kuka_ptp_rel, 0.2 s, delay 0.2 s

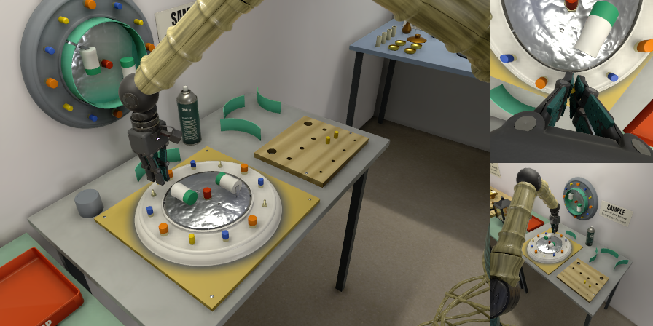R joints 124 0 -6 77 7 -48 18, 890 -266 83, -2 0 -100, 43 90 -1, 6. Torso joints 629. Base. Camera 577 495 691, 9 -80 -59, -100 -9 -3

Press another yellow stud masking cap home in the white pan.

PTP_REL {A1 -0.22, A2 -0.02, A3 -0.01, A4 -0.35, A5 -0.01, A6 -0.19, A7 0.06}
GRIP(0.5)
